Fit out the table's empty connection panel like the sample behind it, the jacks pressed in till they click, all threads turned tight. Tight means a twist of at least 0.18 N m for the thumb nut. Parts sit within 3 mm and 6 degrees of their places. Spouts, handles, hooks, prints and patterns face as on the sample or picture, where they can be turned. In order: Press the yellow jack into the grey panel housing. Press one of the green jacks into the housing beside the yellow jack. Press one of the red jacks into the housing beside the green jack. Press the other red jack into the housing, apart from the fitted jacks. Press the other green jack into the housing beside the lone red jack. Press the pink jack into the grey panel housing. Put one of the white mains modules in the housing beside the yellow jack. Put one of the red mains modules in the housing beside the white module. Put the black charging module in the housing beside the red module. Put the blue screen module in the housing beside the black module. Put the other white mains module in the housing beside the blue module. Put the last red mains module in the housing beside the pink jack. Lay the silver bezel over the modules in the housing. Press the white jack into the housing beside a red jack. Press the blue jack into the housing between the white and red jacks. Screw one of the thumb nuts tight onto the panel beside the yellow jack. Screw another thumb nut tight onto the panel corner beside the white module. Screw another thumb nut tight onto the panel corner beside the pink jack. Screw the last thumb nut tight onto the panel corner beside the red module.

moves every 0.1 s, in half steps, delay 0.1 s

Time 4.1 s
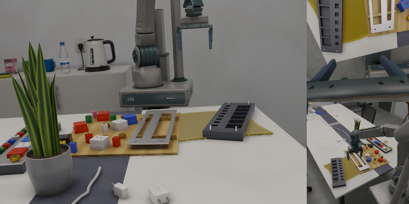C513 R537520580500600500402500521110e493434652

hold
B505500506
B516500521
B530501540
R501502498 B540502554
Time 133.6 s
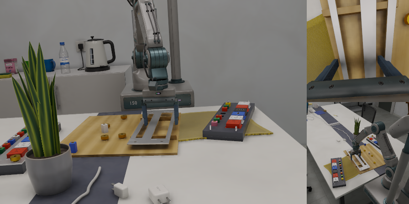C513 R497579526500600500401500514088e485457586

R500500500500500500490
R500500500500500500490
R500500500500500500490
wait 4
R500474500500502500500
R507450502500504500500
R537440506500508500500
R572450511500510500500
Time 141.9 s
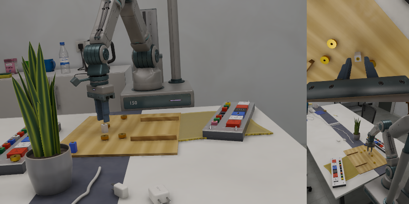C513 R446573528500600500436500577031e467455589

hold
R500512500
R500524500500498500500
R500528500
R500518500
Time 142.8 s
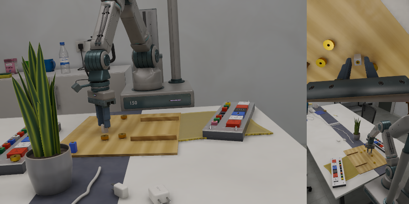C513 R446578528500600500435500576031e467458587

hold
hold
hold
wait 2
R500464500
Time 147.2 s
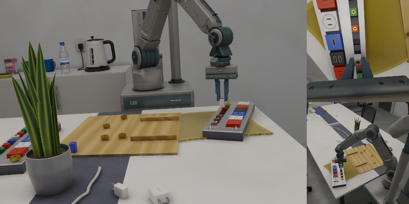C513 R556567546500600500408500538017e513452599

R500520500
R498514501
R500514500
R500516500
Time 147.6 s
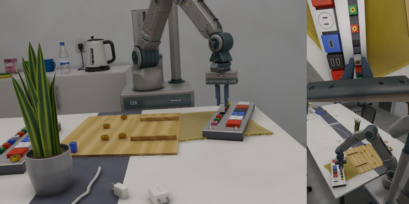C513 R556571547500600500408500538017e514454597

R500518500
R500512500
hold
hold
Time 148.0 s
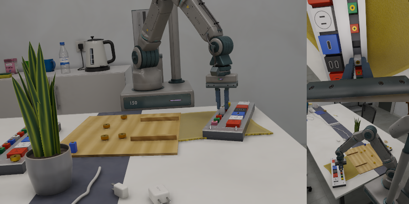C513 R556574546500600500408500538017e515455596

R498512501
R498522501
R498528501
R498528501
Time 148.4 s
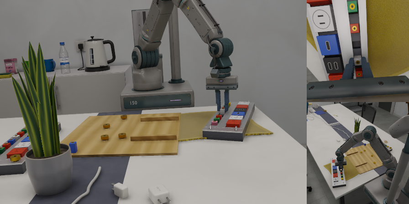C513 R556576547501600500408501538017e516456595

R498524501
hold
R498512501
R498504501
R498500501
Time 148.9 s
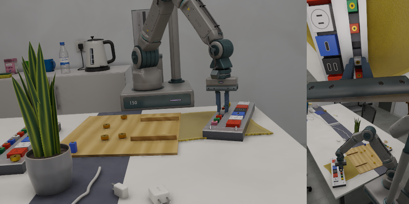C513 R556577546501600500408501538017e516456594

R498496501
hold
hold
R498496501500500500510
hold
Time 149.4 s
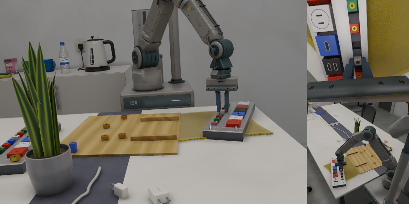C513 R556577546500600500408500538017e516456595

hold
R500498500
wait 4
R502500499
hold
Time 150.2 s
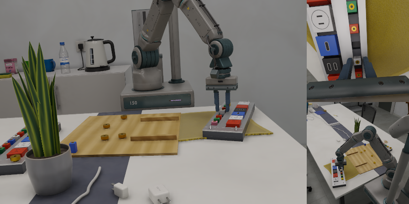C513 R556576546500600500408500538027e516456595

hold
hold
R498476499
R488452495500498500504
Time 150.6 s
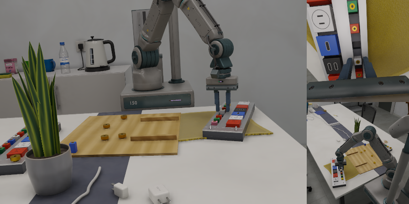C513 R556576546500600500408500538027e516456595

R459446481500494500500
R427460465500494500500
R406480454500494500500
R399490452501494502500
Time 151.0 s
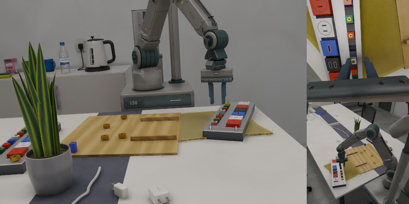C513 R549568543500600500407500536031e510452597

R396498449501492502500
R397500446500492500500
R396500449500494500500
R396500451500494500500
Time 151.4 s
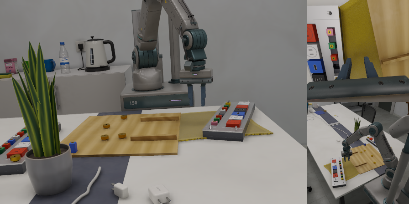C513 R528566532500600500405500531031e500452594

R396500451500494500500e445512476
R396500449500494500500
R398500448500492500500
R398502450501492502500
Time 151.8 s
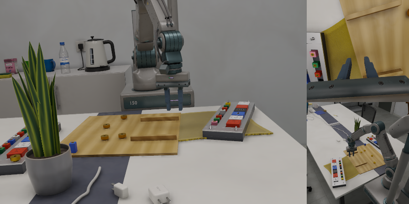C513 R507566522500600500404500527031e489454589

R398500450499494502500
R396500451498494501500
R398500448498494501500
R396502449500494500500
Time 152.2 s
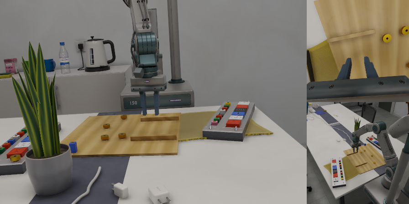C513 R486566512500600500402500522031e479458584

R398500448500494500500
R398500450500494500500
R398500450500492500500
R398504448498492501500
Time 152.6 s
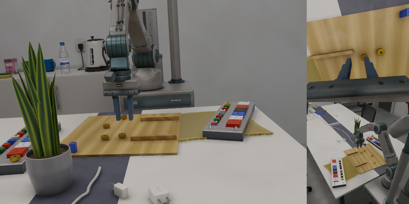C513 R465566501500600501402500518031e469466578

R396508449498494501500
R398514450500494500500
R406522454501494502500
R415526458499494502500
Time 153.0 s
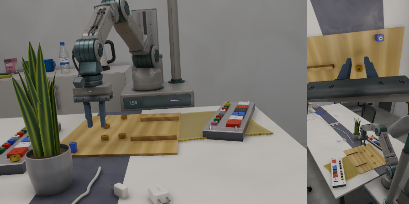C513 R444568491500600501401500513031e459478572

R434522467498496501500
R452516476498496501500
R476510488
R493504496
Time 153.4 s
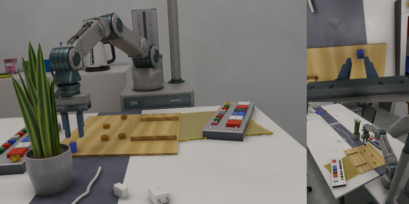C513 R430572484500600500400500509031e453493566

hold
hold
R499512498
R499522498
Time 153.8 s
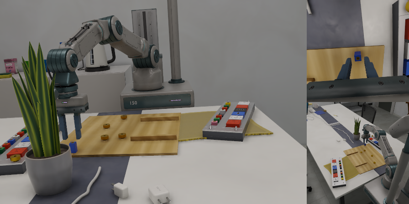C513 R429573483499600500400499508031e453494566

R499526498
R502520499
R502510499500498500500
hold
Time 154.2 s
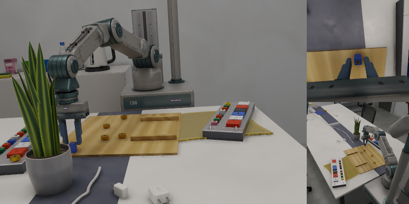C513 R429578483499600500400499508031e453496565

hold
R501500502500500500469
hold
hold
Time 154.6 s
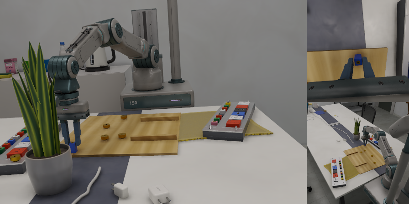C513 R429578483499600500400499508017e453497565

hold
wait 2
R500462500
R505428503
R536418517500502500500
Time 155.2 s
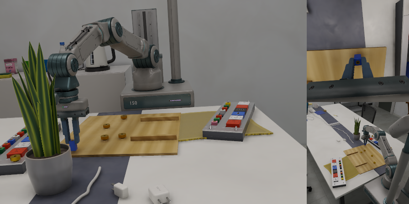C513 R429573483499600500400499508017e453496565

R571442532502504499500
R598468543500506500500
R605486547500508500500
R610498550502508499500e543432535
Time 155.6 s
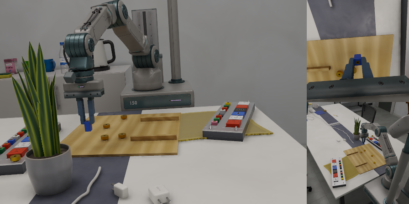C513 R444563490499600499401499511017e459480571

R609498548502508499500
R610500550499508498500
R610498550499508498500
R609500548502508499500
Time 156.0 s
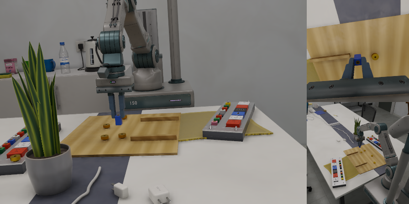C513 R466563500500600499401500517017e468467578

R609500548502508499500
R609500548500508500500
R609498548500508500500
R609500548500508500500
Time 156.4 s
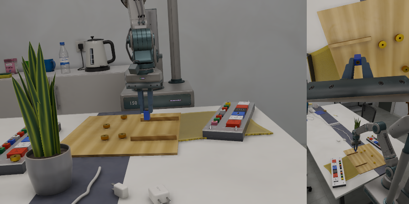C513 R488563510499600500403500522017e479459584

R609500548500508500500
R609498548499508498500
R609498548501508498500
R609500548502508499500
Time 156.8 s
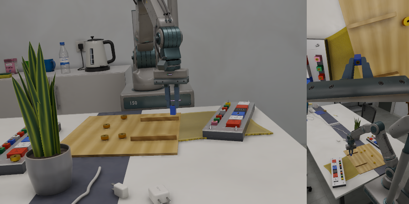C513 R510563519500600499404500528017e490454589

R609502548500508500500
R609504548500508500500
R607506548500508500500
R603510545500508500500
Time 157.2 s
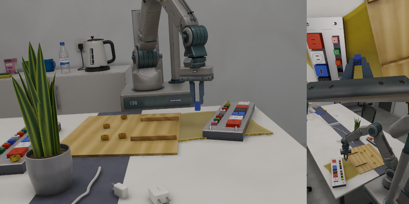C513 R533563529500600500406500534017e500453593

R595512541499508498500
R573512531499506498500
R552510522
R526506511500502500500
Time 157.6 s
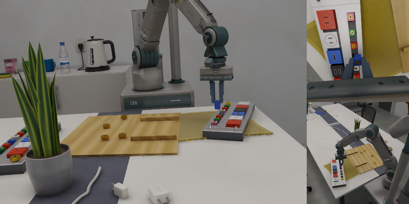C513 R550566537500600499408500538017e510454595

hold
hold
hold
hold
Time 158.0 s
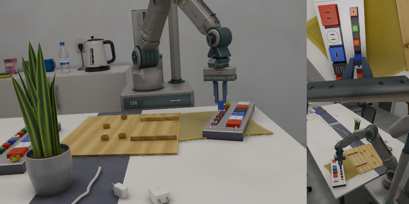C513 R552566538500600499408500539017e512454595

hold
R500512500
R500524500
R500526500
R500520500
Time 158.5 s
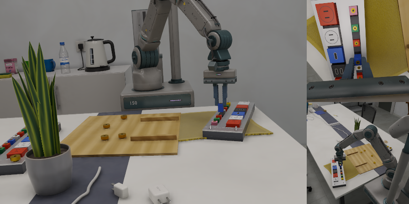C513 R552569538500600500408500539017e512455594

R500514500
R500514500
R500516500
R500518500
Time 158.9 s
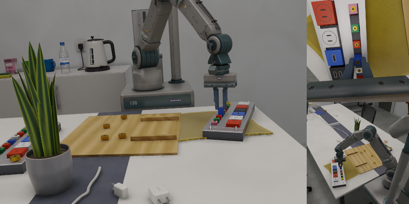C513 R552572538500600499408500539017e513457593

R500512500
hold
hold
R500512500
R500522500
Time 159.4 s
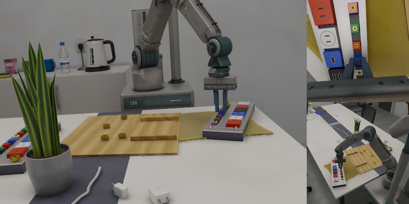C513 R552574538500600499408500539017e514458592

R500530500
R500528500
R500522500
R500520500
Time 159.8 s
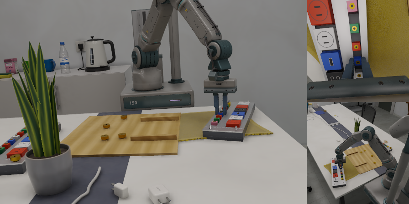C513 R552577538500600499408500539017e515459590

R500512500
R500504500
R500500500e493498498
R500496500e493498498
